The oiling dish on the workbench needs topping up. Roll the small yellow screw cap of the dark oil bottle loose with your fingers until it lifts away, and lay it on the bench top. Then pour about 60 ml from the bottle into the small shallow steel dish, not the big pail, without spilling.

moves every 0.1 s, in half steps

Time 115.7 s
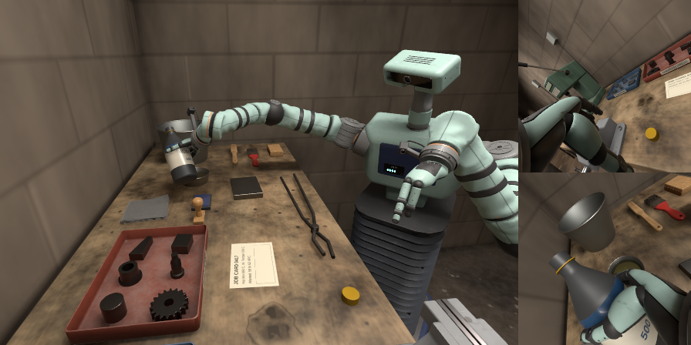C523 R428576468407536494517558579070t511499604i519584605m503580606e512550506 L567570360473594480563533571061t513511603i513411604m506464562e642591373

R480480507519484518500
R479480508519484516500
R478480510519482516500
R474484517520482517500
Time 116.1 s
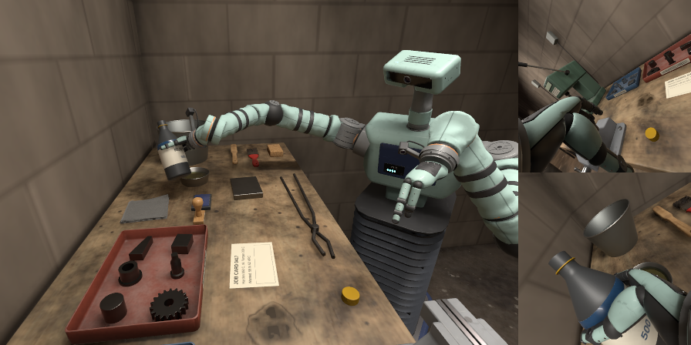C523 R422573470404525486499546589070t511499604i519584605m503580606e512551509 L567570360473594480563533571061t513511603i513411604m506464562e642592373

R468490523520482517500
R461496531519482518500
R457500537519484518500
R455504541519484516500
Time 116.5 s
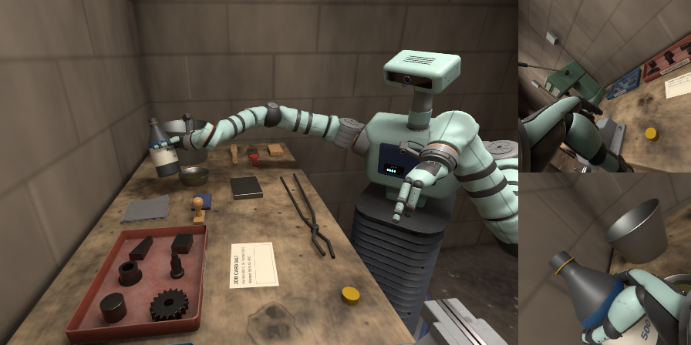C523 R412573476404516477482531594070t511499604i519584605m503580606e511553513 L567570360473594480563533571061t513511603i513411604m506464562e642592373

R451504543520482517500
R451506543520482517500
R454510543519482516500
R460524541519484516500
